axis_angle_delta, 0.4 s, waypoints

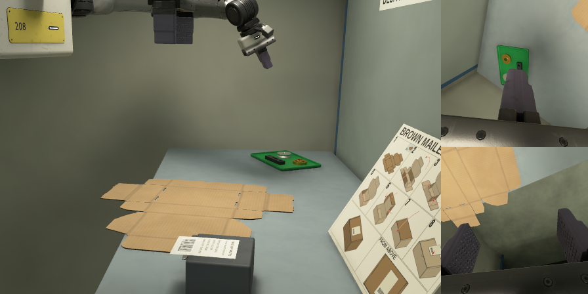R 440 -92 1260, 0 0 -100, 0 -100 0, 94. L 546 457 1193, 44 18 -88, -81 -34 -48, 0. Base. Camera 729 -950 1253, -22 95 -22, 97 23 2

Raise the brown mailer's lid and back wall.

right position: 0.0 -0.1 0.0; rotation: -0.04 -0.98 -0.20 0.1
left position: 0.0 -0.1 0.0; rotation: -0.54 0.40 -0.74 0.3; gripper: 0.0
base: -0.2 0.6 9.2
